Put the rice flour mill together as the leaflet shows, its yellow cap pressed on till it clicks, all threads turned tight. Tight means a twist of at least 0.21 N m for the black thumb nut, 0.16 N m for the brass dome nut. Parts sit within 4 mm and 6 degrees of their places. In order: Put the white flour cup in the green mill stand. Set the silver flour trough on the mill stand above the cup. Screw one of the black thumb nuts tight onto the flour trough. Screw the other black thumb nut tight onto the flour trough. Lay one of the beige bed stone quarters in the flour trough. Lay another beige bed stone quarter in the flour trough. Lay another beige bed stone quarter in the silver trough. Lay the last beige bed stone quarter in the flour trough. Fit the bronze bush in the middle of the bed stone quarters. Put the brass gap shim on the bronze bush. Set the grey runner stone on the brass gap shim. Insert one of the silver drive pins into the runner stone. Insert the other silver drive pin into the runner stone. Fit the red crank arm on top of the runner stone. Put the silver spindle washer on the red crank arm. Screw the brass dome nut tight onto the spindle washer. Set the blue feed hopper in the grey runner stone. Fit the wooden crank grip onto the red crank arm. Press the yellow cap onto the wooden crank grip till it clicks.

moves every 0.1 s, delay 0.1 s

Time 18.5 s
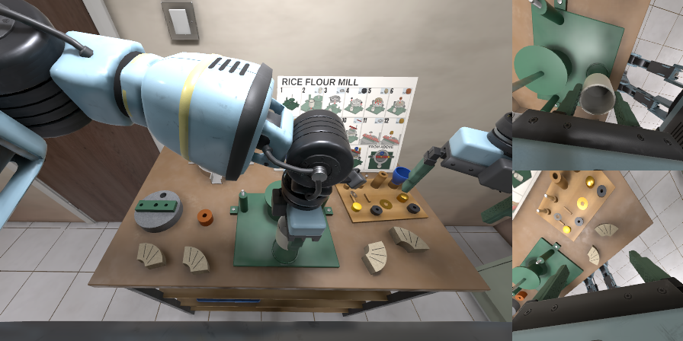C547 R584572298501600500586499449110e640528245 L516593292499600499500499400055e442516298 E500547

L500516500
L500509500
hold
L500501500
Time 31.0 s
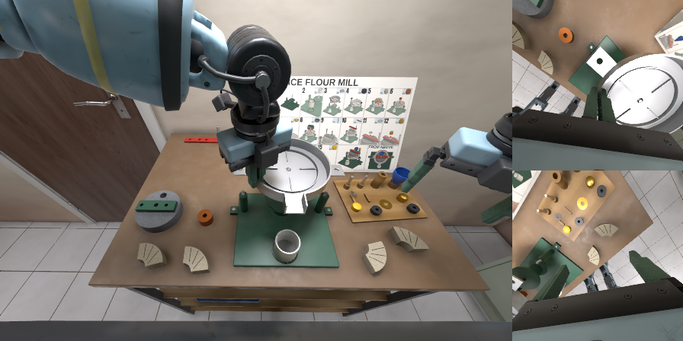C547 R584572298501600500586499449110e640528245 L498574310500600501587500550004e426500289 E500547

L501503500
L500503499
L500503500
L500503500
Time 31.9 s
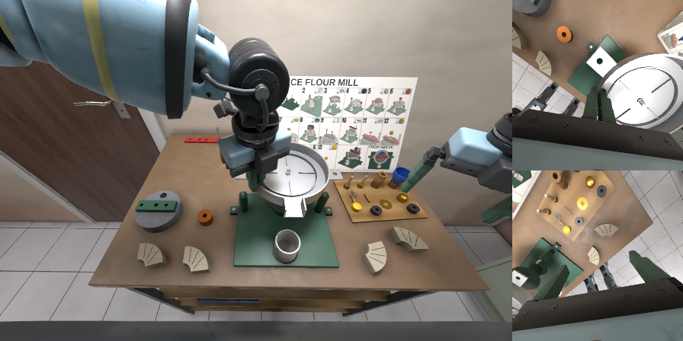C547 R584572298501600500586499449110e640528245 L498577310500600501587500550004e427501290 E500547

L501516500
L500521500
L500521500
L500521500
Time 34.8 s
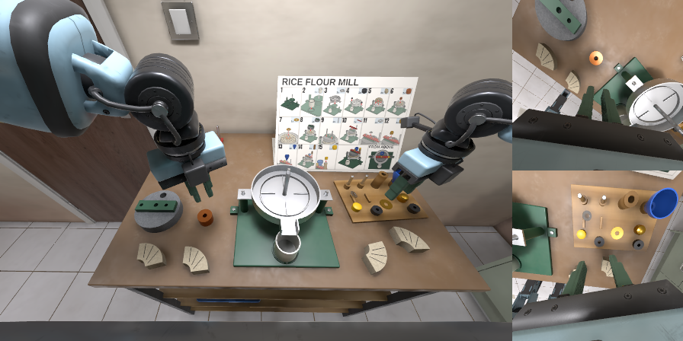C547 R583591316501600500591499542042e635529258 L468579306501600500586499551015e401501282 E500547

R500512506501491500500 L442489492500499500500e445525469
R500509502 L442489492e449527465
R500504500 L441489493500499501500e454529463
L442489493e461527461
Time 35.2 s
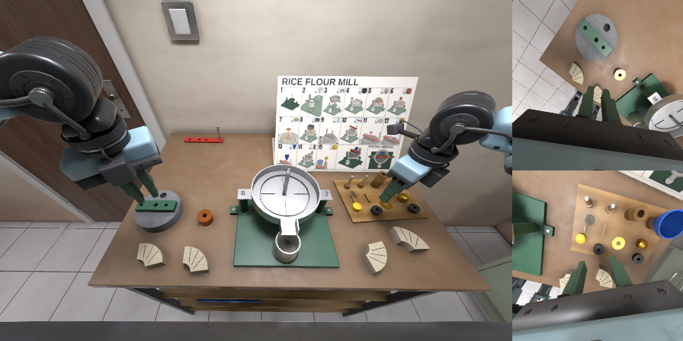C547 R583597319501600500585499552042e634531260 L442574302501600500586499551015e376511268 E500547

L443489493499499501500
L447490493
L459495495
L473501497
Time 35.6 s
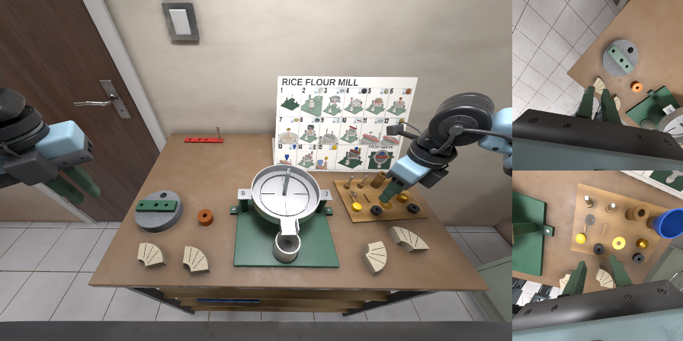C547 R583597319501600501585499552042e634531260 L419570299501600500585499552015e362523251 E500547

L487504500
L495505501
Le499505501
L500501500
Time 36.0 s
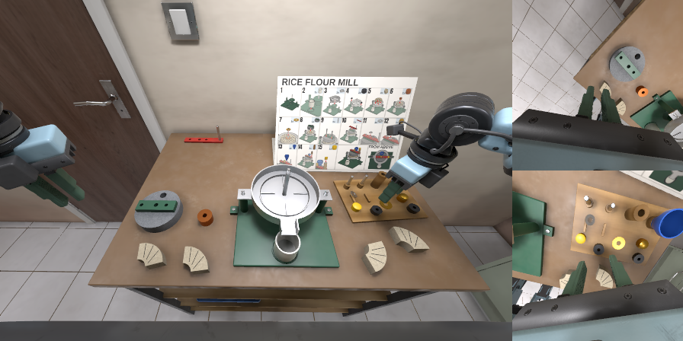C547 R583597319501600501585499552042e634531260 L414572298501600499585500552015e358527245 E500547

hold
hold
hold
R501500500500490500500
R501502501499480500500
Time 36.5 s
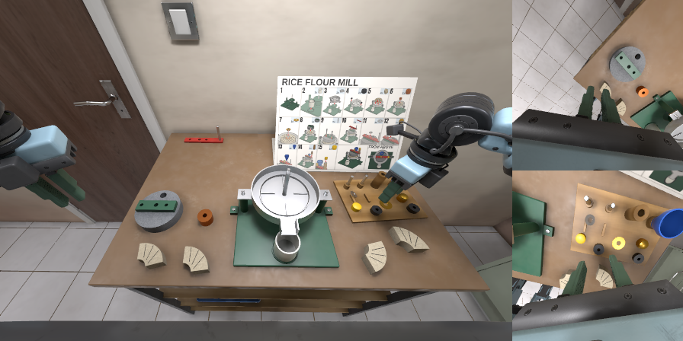C547 R583597319501600501584499554042e633531260 L414572298500600499585500552015e358528246 E500547

R502510501499480499500
R501519500500485499500
R501526500500492500500
R501530500
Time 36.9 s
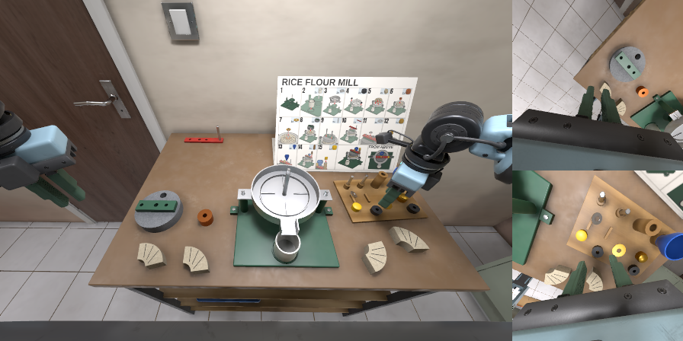C547 R583602319502600500567499574042e633533261 L414572298500600499585500552015e358528246 E500547

R501530501
R500526501
R500518500
R500510500
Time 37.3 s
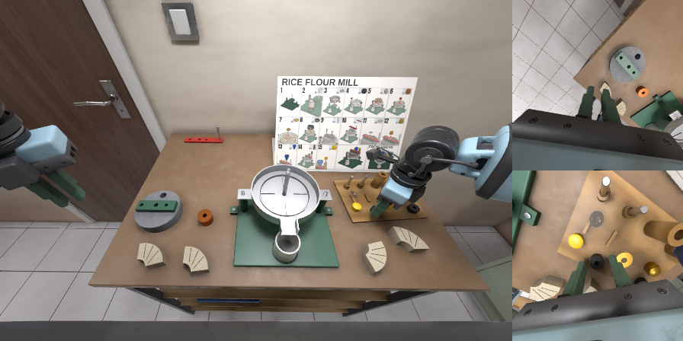C547 R584615319502600500567499574042e633538263 L414572298500600499585500552015e358528246 E500547

hold
hold
hold
R500500500500500500480
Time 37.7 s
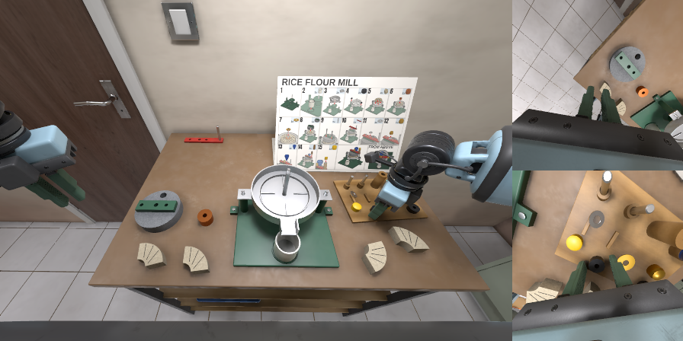C547 R584616319501600500567499574042e633539263 L414572298500600499585500552015e358528246 E500547

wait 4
R500500500500500500495
hold
hold
R500490500
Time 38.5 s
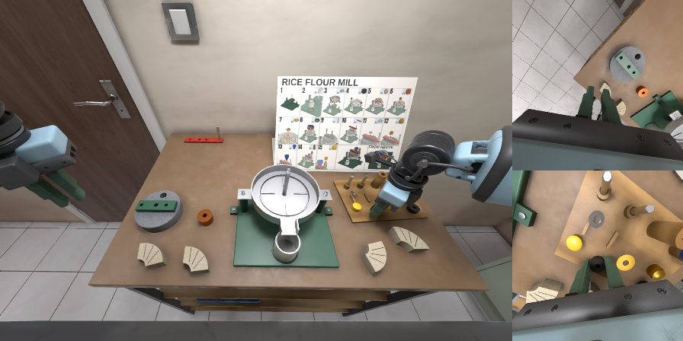C547 R584616319501600500567499574026e633539263 L414572298500600499585500552015e358528246 E500547

R499479499e501490497
R493472499500495500500e500487498
R486470500500489500500e497488503
R475472501500480500500e491486512
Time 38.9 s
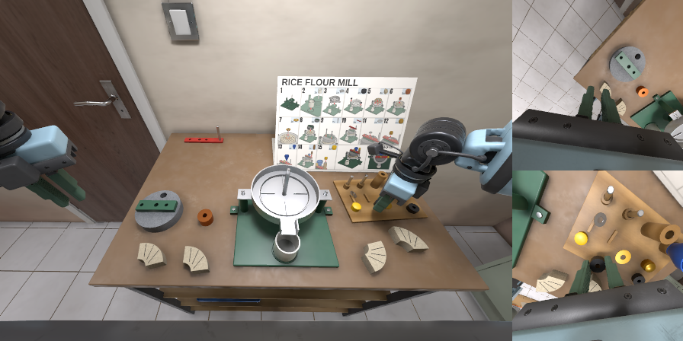C547 R582607319501600500563499578026e633536263 L414572299500600499585500552015e358529246 E500547

R467476501500472500500
R463474501500468500500
R461474501500467500500
R461475501500468500500
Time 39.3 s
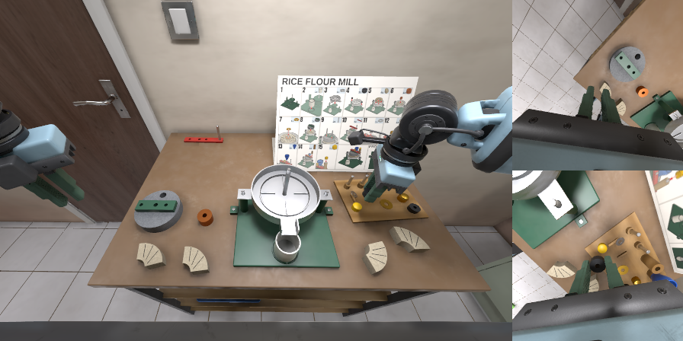C547 R567595319501600501526499597026e628529269 L414572298500600499585500552015e358528246 E500547

R461475501500468500500
R462475501500467500500e476483519
R463477501499469501500
R470483501499475501500
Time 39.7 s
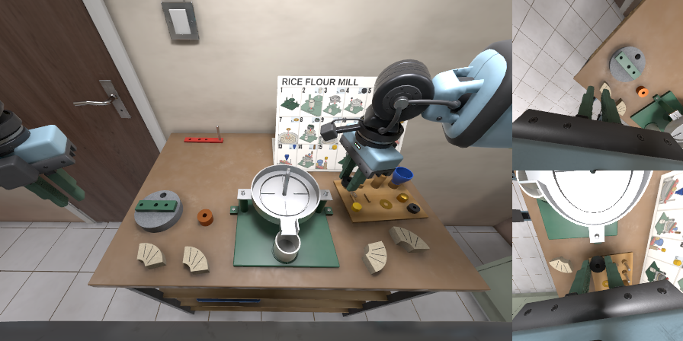C547 R550584320501600501477499597026e618524278 L414572298500600499585500552015e358528246 E500547

R480492500500482500500
R490500501501491500500
R496504501
R499504500
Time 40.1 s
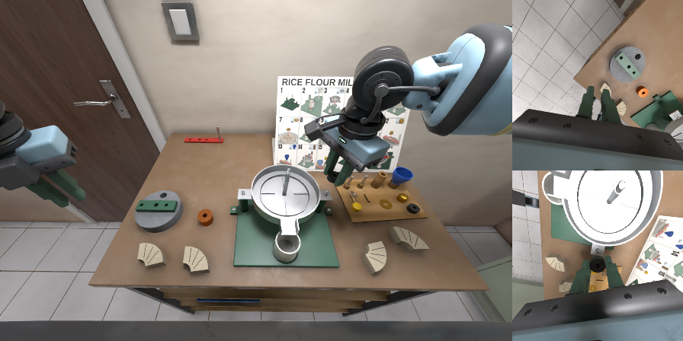C547 R543582320501600501456500590026e611521283 L414572298500600499585500552015e358528246 E500547

hold
hold
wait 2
R501506500
R501512500
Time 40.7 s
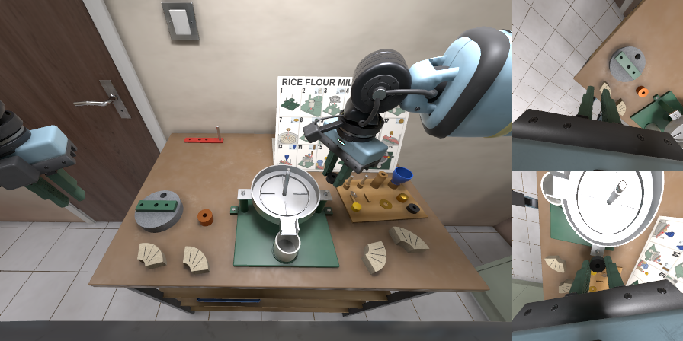C547 R542582320501600501456500590026e611522283 L414572298500600499585500552015e358528246 E500547

R501517500499500500500
R501517501
R500515501
R500511500
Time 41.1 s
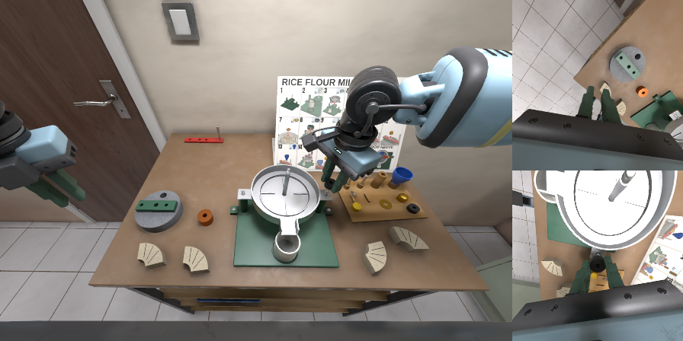C547 R543589320501600500456501590026e611525284 L414572298500600499585500552015e358528246 E500547

R500506500
hold
R500500500
hold
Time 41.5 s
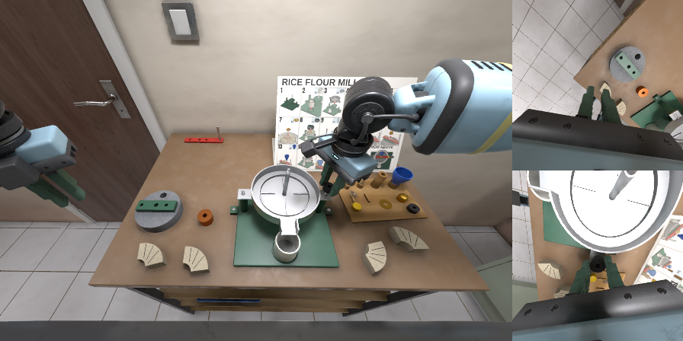C547 R543592320501600500456500590026e611526284 L414572298500600499585500552015e358528246 E500547

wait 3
R500502500
R500504500
R500505500
R500505500
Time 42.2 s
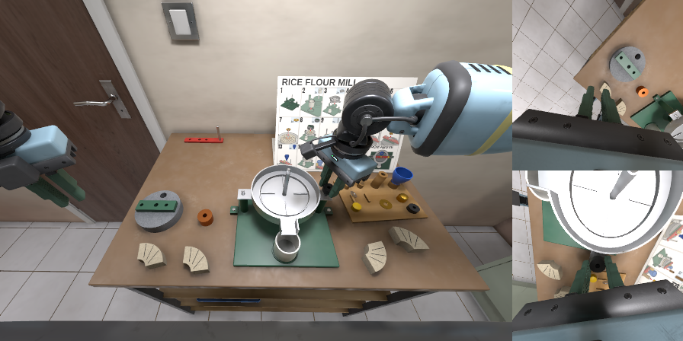C547 R543593320501600500456500590026e611527285 L414572298500600499585500552015e358528246 E500547

R500505500
R500505500
hold
hold
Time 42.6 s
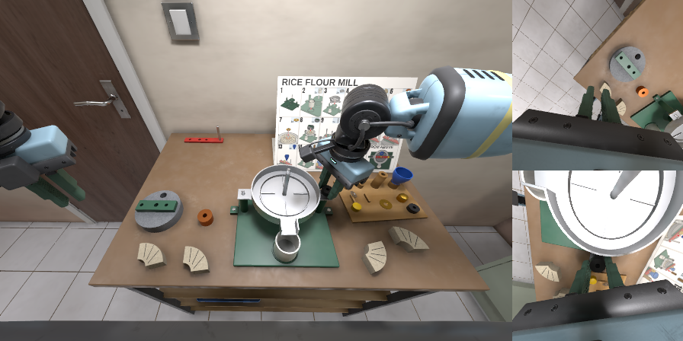C547 R543595320501600500456500590027e611528285 L414572298500600499585500552015e358528246 E500547

R500502500500525500500e499496500
R501502500500550500500
R501502500500560500500e499495500
R501502500499556500510
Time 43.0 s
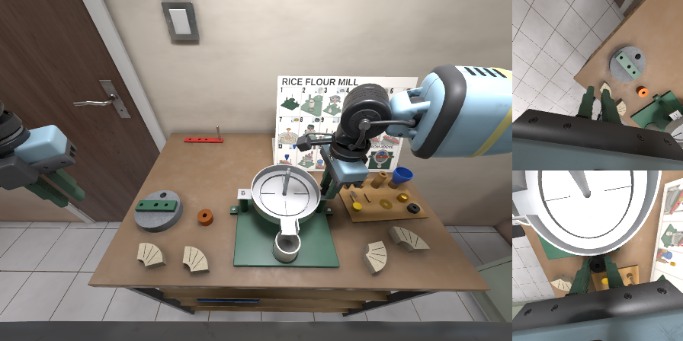C547 R543594320501600500502500600026e611526285 L414572298501600499585500552015e358528246 E500547

R501502499499535500507
R501502500500513500500
R500500500
hold
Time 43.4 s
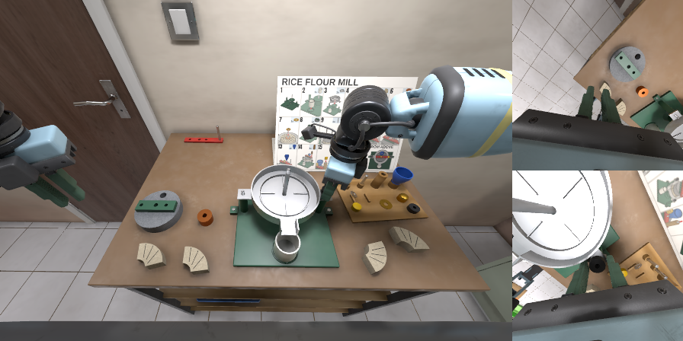C547 R543595320501600500543500590033e611526284 L414572298500600499585500552015e358528246 E500547

hold
hold
R496501498500475500500e497499502
R494502496500454500500e496501503
R501502496500466500500
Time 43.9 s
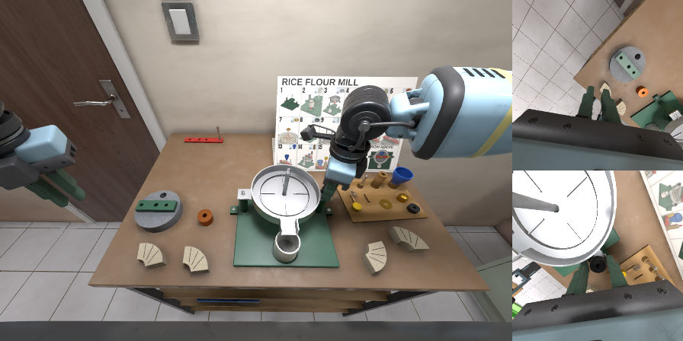C547 R542595319501600500529500596033e610526285 L414572298500600499585500552015e358528246 E500547

R510502496500488500500
R516501495
R517501496
R511500504
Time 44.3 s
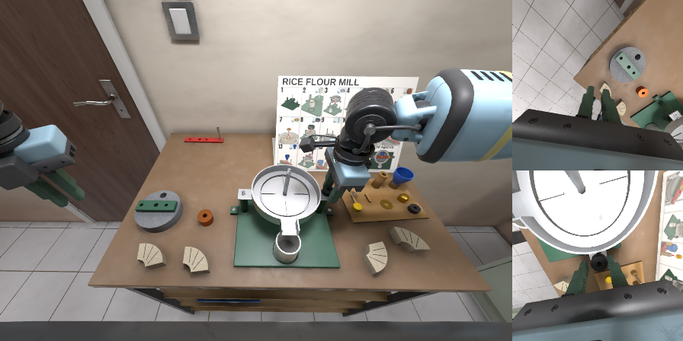C547 R545596319501600501499499600035e613526282 L414572298501600499585500552015e359528245 E500547

R503500513
R494500511
R487501503
R482501500
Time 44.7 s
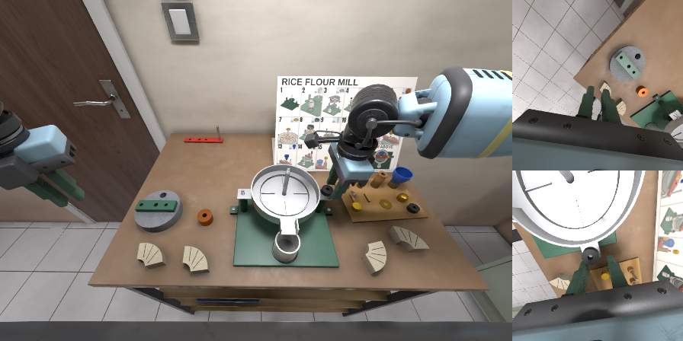C547 R547596322501600499499501600034e613527283 L414572298500600499585500552015e358528246 E500547

R482501501
R488500497
R497500492
R507500493
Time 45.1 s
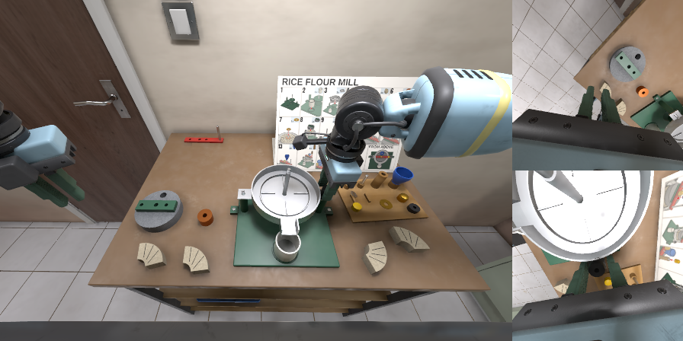C547 R541596320501600500499500600033e609527286 L414572298501600499585500552015e359528246 E500547

R513500496500500500500e510497492
R516499496
R515499496
R511500504
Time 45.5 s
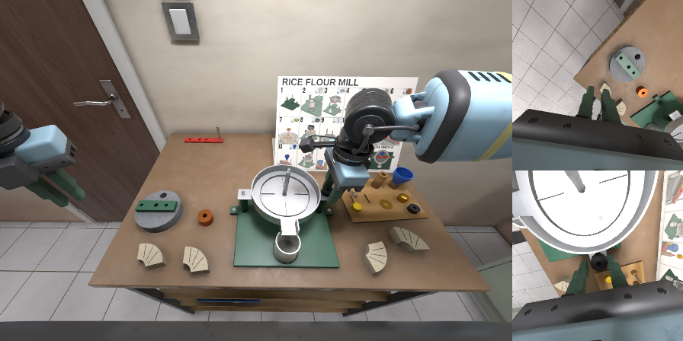C547 R545596319501600501499499600035e613526283 L414572298501600499585500552015e358528246 E500547

R503500513
R494500511
R487500503
R482500500
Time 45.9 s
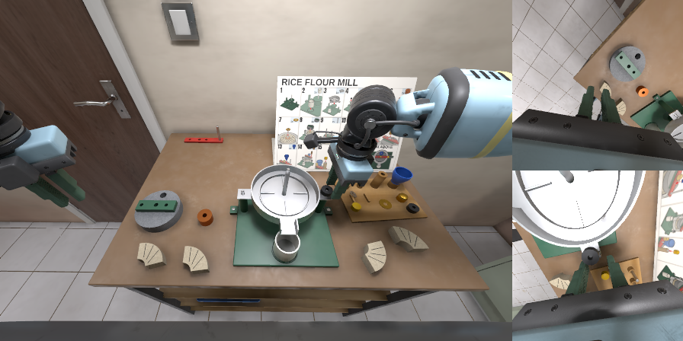C547 R547596322502600499499501600034e613527284 L414572298500600499585500552015e358528246 E500547

R482500501
R489500497
R497500492
R506500492
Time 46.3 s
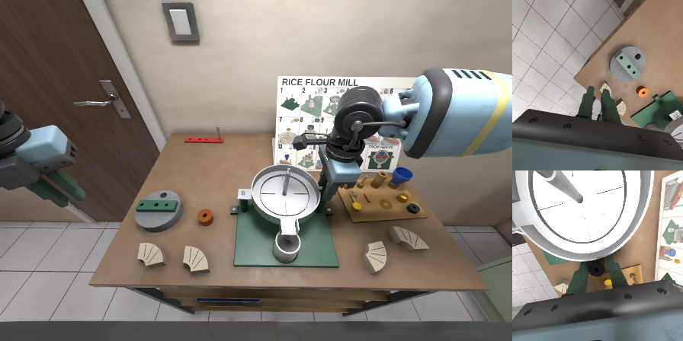C547 R541596320501600499499501600033e609527286 L414572298501600499585500552015e359528246 E500547

R513499496
R516499496
R515500496e511498491
R510500504
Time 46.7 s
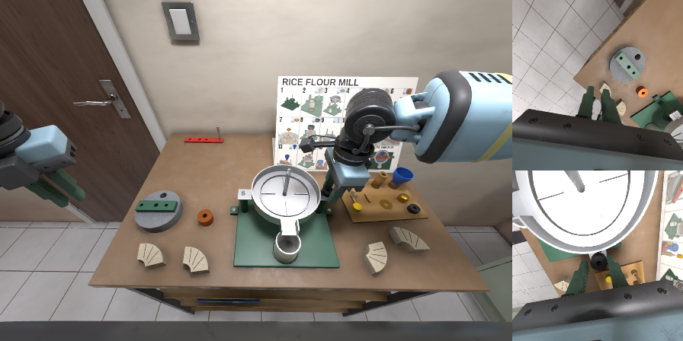C547 R545596319501600501499499600035e613527283 L414572298501600499585500552015e358528246 E500547

R503500513
R494500511
R488500503
R482500500
